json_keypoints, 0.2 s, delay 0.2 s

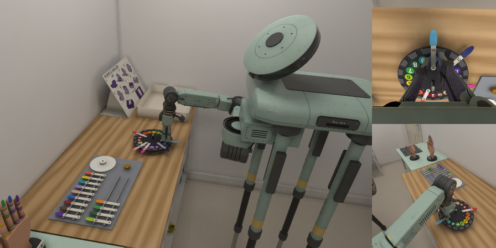R 555 -284 58, 4 0 -100, 2 100 0, 17. Base. Camera 358 928 853, 7 -86 -50, -99 -12 7
{"arm": {"points": [549.5, -284.2, 178.3, 554.5, -302.6, 58.4, 555.0, -266.0, 58.4]}, "base": [0.0, 0.0, 0.000]}

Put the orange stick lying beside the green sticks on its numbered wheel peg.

{"arm": {"points": [563.4, -235.7, 215.6, 563.3, -255.4, 95.8, 575.3, -220.7, 95.7]}, "base": [-0.1, -0.2, 0.000]}
